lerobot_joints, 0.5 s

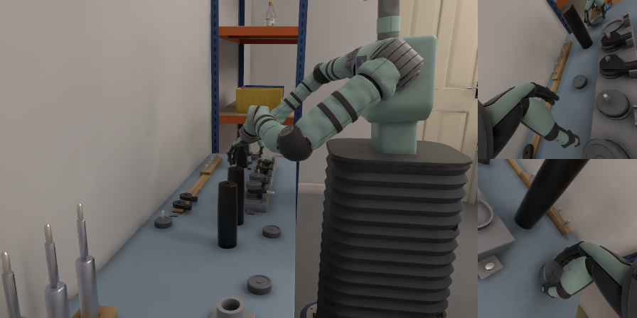R joints 47 79 -86 79 107 -8 -9, 467 -485 23, 0 0 -100, 98 18 0, 41, tips 13 14 104, 18 67 105, 3 68 105. L joints 50 22 -56 96 54 -78 55, 466 -38 101, -1 0 -100, -77 63 1, 70, tips 13 2 105, 18 -81 106, 4 -81 105. Torso joints 286. Base. Camera 283 1220 451, 14 -96 -25, -99 -15 1
{"right_j1.pos": 47.1, "right_j2.pos": 79.4, "right_j3.pos": -86.3, "right_j4.pos": 79.2, "right_j5.pos": 106.6, "right_j6.pos": -7.7, "right_j7.pos": -9.2, "right_grip.pos": 51, "right_thumb_x.pos": 13.1, "right_thumb_y.pos": 13.6, "right_thumb_z.pos": 104.4, "right_index_x.pos": 17.5, "right_index_y.pos": 66.9, "right_index_z.pos": 105.3, "right_middle_x.pos": 2.8, "right_middle_y.pos": 68.2, "right_middle_z.pos": 105.0, "left_j1.pos": 50.0, "left_j2.pos": 22.3, "left_j3.pos": -56.4, "left_j4.pos": 95.7, "left_j5.pos": 53.5, "left_j6.pos": -78.4, "left_j7.pos": 55.1, "left_grip.pos": 87, "left_thumb_x.pos": 12.7, "left_thumb_y.pos": 2.0, "left_thumb_z.pos": 104.6, "left_index_x.pos": 17.9, "left_index_y.pos": -80.6, "left_index_z.pos": 105.6, "left_middle_x.pos": 3.7, "left_middle_y.pos": -80.7, "left_middle_z.pos": 105.5, "t1.pos": 285.8, "forward.pos": 0.0, "left.pos": 0.0, "turn_left.pos": 0.0}

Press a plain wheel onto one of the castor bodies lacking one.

{"right_j1.pos": 50.3, "right_j2.pos": 93.4, "right_j3.pos": -75.9, "right_j4.pos": 97.3, "right_j5.pos": 116.2, "right_j6.pos": -24.6, "right_j7.pos": -17.2, "right_grip.pos": 33, "right_thumb_x.pos": 16.0, "right_thumb_y.pos": 51.4, "right_thumb_z.pos": 90.5, "right_index_x.pos": 17.1, "right_index_y.pos": 40.9, "right_index_z.pos": 98.3, "right_middle_x.pos": 3.5, "right_middle_y.pos": 51.2, "right_middle_z.pos": 101.1, "left_j1.pos": 52.1, "left_j2.pos": 20.8, "left_j3.pos": -47.6, "left_j4.pos": 79.0, "left_j5.pos": 45.0, "left_j6.pos": -83.0, "left_j7.pos": 72.8, "left_grip.pos": 88, "left_thumb_x.pos": 12.8, "left_thumb_y.pos": 2.0, "left_thumb_z.pos": 104.6, "left_index_x.pos": 17.9, "left_index_y.pos": -80.8, "left_index_z.pos": 105.5, "left_middle_x.pos": 3.7, "left_middle_y.pos": -80.4, "left_middle_z.pos": 105.5, "t1.pos": 285.9, "forward.pos": 0.0, "left.pos": 0.0, "turn_left.pos": 0.0}
